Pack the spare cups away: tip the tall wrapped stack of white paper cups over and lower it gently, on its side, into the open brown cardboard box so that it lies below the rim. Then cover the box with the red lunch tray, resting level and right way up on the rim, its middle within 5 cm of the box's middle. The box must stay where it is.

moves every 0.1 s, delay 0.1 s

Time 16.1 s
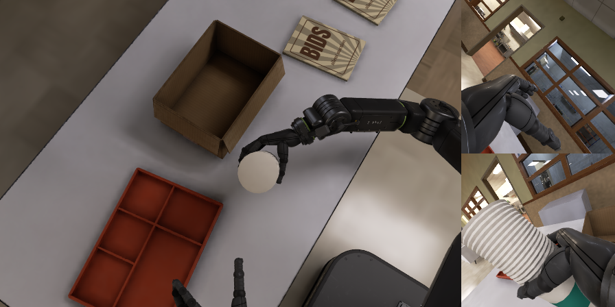C570 R516739329463540416408498540076t513495604i518584606m503583605r489583602l477581589e625754362 L492679265468488594594509533081t513510603i518411604m503411605r489410602l476412586e519740181

R480463543521503491500t499535499r501490501
R481469543521504491500
R482477543521505490500
R483483543521506490500
R483491543520507490500
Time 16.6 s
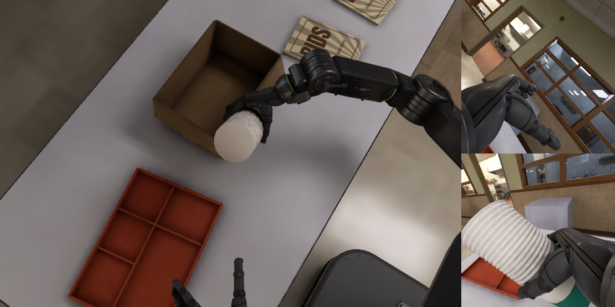C570 R508727348467568434410498543076t512495604i518584606m503583605r489583602l477581589e612735367 L492679265468488594594509533081t513510603i518411604m503411605r489410602l476412586e519740181

R484497543520507489500
R485505542519508489500
R486512542519509489500
R487519541519510489500
R488523541518511489500
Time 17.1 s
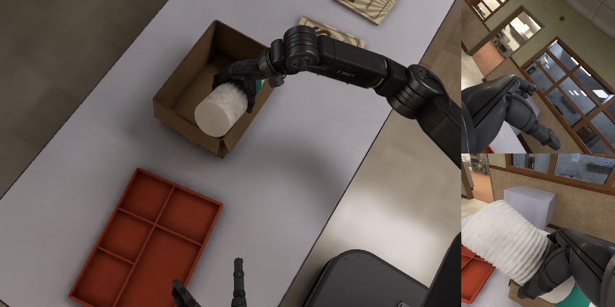C570 R501729367474587458415500552076t512495604i518584606m503583605r489583602l477581589e603722366 L492679265468488594594509533081t513510603i518411604m503411605r489410602l476412586e519740181

R488527540518511489500
R488529540518511489500
R488530539518511489500
R488529538518511489500
R490526533516510490500
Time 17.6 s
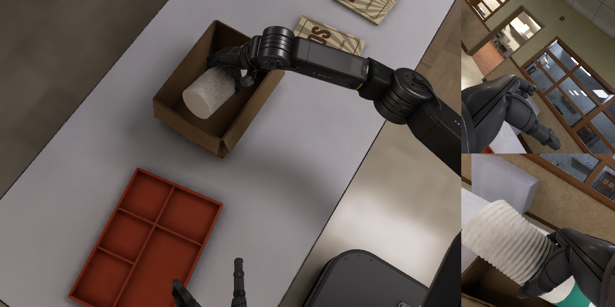C570 R496742387487598486425499566076t512495604i518584606m503583605r489583602l477581589e591715358 L492679266468488594594509533081t513510603i518411604m503411605r489410602l476412586e519740181

R493521527513508492500
R497513517509505495500
Rt500534499i498478503m501484500r501489501
hold
hold
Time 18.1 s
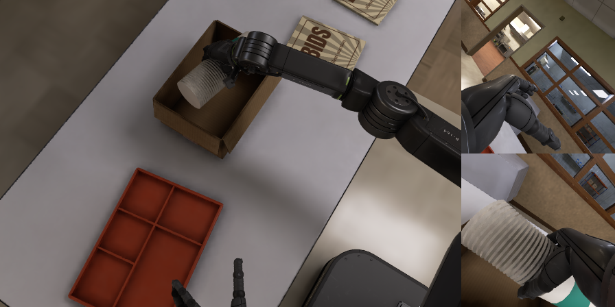C570 R494747395494600499430497571076t513495604i517585605m503583606r489583602l477581589e583712350 L491679265468488594594509533081t513510603i518411604m503411605r489410602l476412586e519740181

hold
hold
hold
R502499498
R503499497t499533499
hold
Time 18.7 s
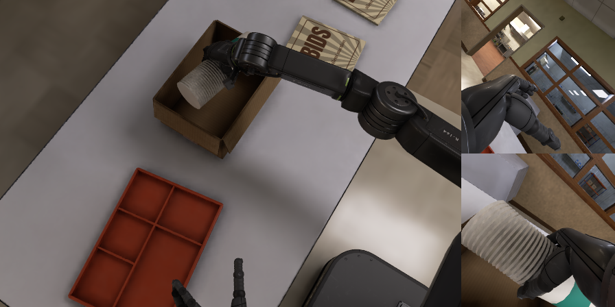C570 R493748395494600499430497571076t513495604i517585606m503582606r489583602l477581589e583712350 L492679265468488594594509533081t513510603i518411604m503411605r489410602l476412586e519740181

R504499498
hold
hold
hold
hold
R503502499t498533499i500477503r502489501e497503497 L502503500e500504501
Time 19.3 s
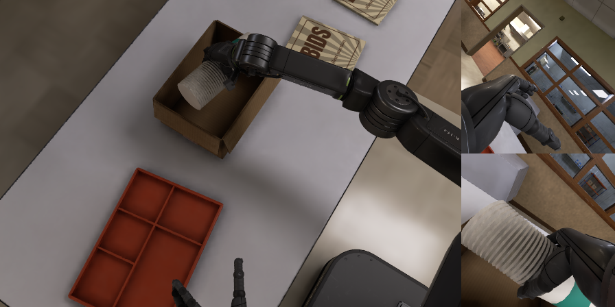C570 R494748394494600499430497571076t513495604i517585606m503582606r489583602l477581589e583713351 L492679265468488594594509533081t513510603i518411604m503411605r489410602l476412586e519740181

R503509499e497510497 L502509500e500511501
R502517499e497518497 L502518500e501519501
R502525499e498524497 L501526500e502526499
R502529499e498527498 L501530499e503530499
R502528499e498527498 L501529499e502529499
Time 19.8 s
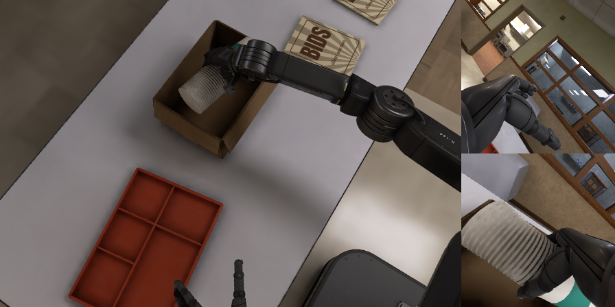C570 R494754394494600499430497571076t513495604i518585606m504582606r490583602l477581589e583718351 L492685266468488594594509533081t513510603i518411604m503411605r489410602l476412586e519745180

R503525499e498525498 L502526499e500528500
R503524499e498525498 L502525500e499527501
R503525500e498526498 L502526500e500528501
R502524500e498525497 L501524500e499526502
R502524499e498525497 L501524500e499526501
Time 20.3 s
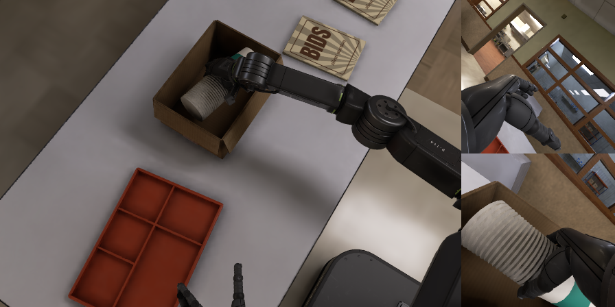C570 R494766394494600499430497571076t513495604i518585606m504582606r490583602l477581589e584729351 L492697266468488594594509533081t513510603i518411604m503411605r489410602l476412586e520757180

R502524499e498525498 L501525499e500527501
R502524499e498525498 L502525499e500527501
R503523499e498525498 L502524499e499526501
R502519499e497523497 L502520500e496523503
R502512499e497517497 L501513500e496516503
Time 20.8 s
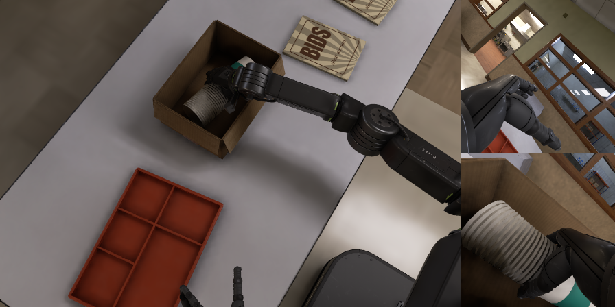C570 R494777394494600499430497571076t513495604i518585606m504582606r490583602l477581589e583740351 L492708265468488594594509533081t513510603i518411604m503411605r489410602l476412586e520768180

hold
hold
hold
hold
hold
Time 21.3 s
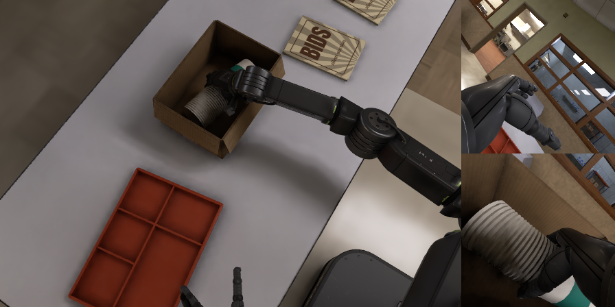C570 R494779394494600499430497571076t513495604i518585606m504582606r490583602l477581589e583745351 L491710265468488594594509533081t513510603i518411604m503411605r489410602l476412586e518772181

hold
R502501500499500501500
R502503500498500502500
R502505501497500503500
R502506501497500503500
R502506500
R502506499
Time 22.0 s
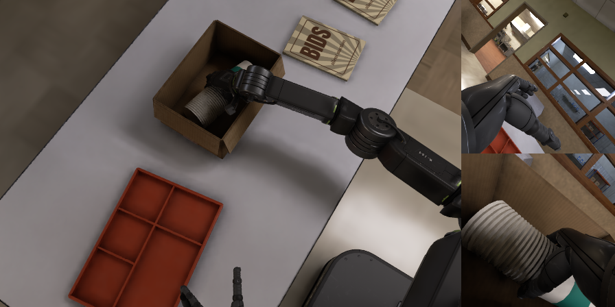C570 R494781395492600496430497571076t513495604i518585606m504582606r490583602l477581589e584746351 L491710265468488594594509533081t513510603i518411604m503411605r489410602l476412586e519772181

R502506499
R502506499
R502506499
R502498499
Rt500533499i498478502m500484499
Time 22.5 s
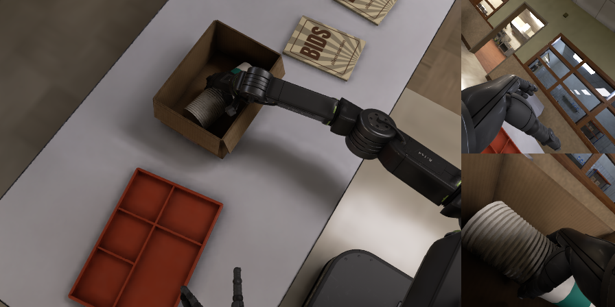C570 R493783394491599496430496571076t513495604i518585606m504582606r490583602l477581589e584747351 L492710265468487594594509533081t513510603i518411604m503411605r489410602l476412586e519772180

hold
hold
hold
hold
R502499499t499525501i499484503m501488500r501492501
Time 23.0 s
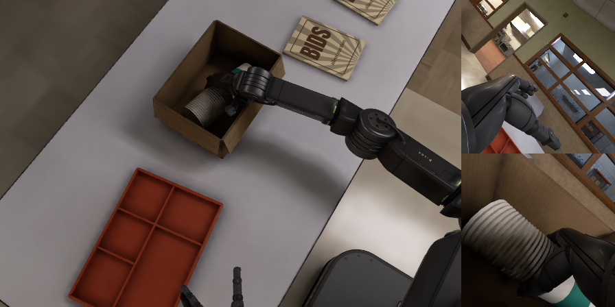C570 R494783395491599496430497571075t513495604i517584605m503582606r490583602l477581589e584747351 L491710265468488594594509533081t513510603i518411604m503411605r489410602l476412586e518772181

Rt499508501i500495501m500496500r500497501
Rt500499500i500500501m500501500r500501500
Rt500499500i500501500m500501500r500501500l500501499
Rt500499500m500501500r500501500l500502499
Rt499499500i500501500m500501500r500502500l500503499
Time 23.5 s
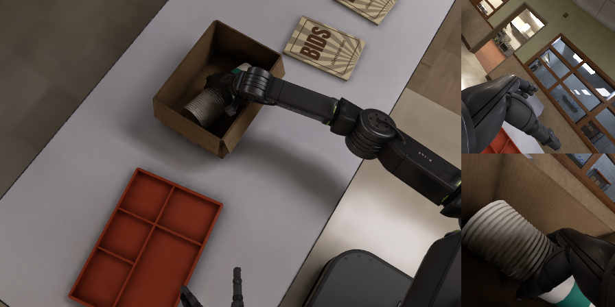C570 R493783395491599496430497571080t514492603i517587605m503585606r489585602l477581589e584747351 L491710265468488594594509533081t513510603i518411604m503411605r489410602l476412586e519772180

Rt499495499i500503498m500505499r501504500l500505497
Rt499490496i500510494m500513495r501511496l500510494
Rt499490495i500513492m500513494r500510496l499509494
Ri500513492m500506497l499509494
Rt500499499i500507495l499503498
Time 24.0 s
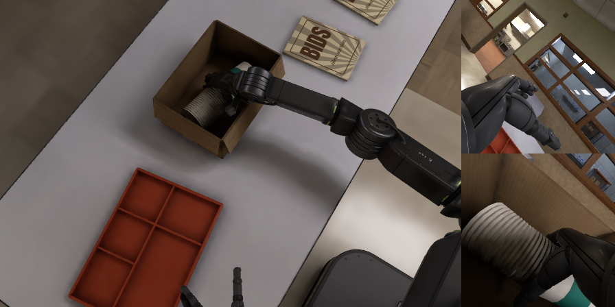C570 R493783395491599496430497571080t513482600i517595602m503596602r490595600l477590584e584747351 L491710265468488594594509533081t513510603i518411604m503411605r489410602l476412586e519772180

Ri501502498l500502498
Rt500502500i501500499
Rt500502500i501501499
Rt500501500i500502497l499503498
hold
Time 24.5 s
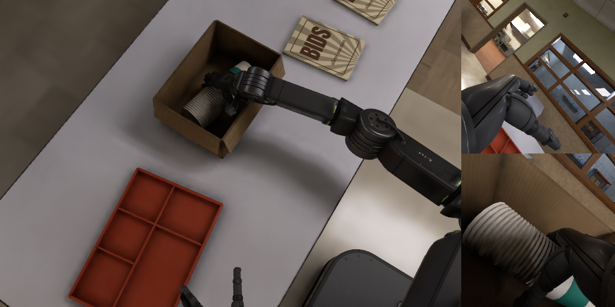C570 R493783395491599496430497571080t513483599i518597601m503597602r490597598l477592583e584747351 L491710265468488594594509533081t513510603i518411604m503411605r489410602l476412586e519772181

Ri500500498l499502498
Ri500497501l500501499
Rl500499500
Ri500497502l500499501
Ri500498502
